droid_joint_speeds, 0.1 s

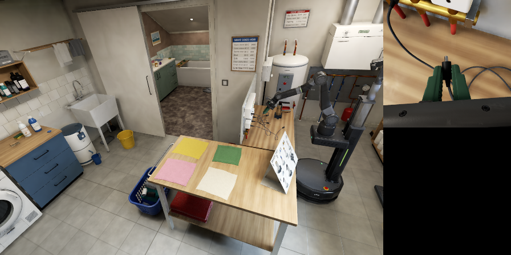R joints -7 32 82 16 36 -28, 663 43 173, 49 22 -84, 41 -91 0, 13. Torso joints 456. Base. Camera 601 1948 1252, 37 -74 -56, -92 -39 -9

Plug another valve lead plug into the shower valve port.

[-0.32, 0.13, -0.04, -1.04, -0.22, 1.75, 1.00, 0.000, 0.000, 0.000, 0.00]
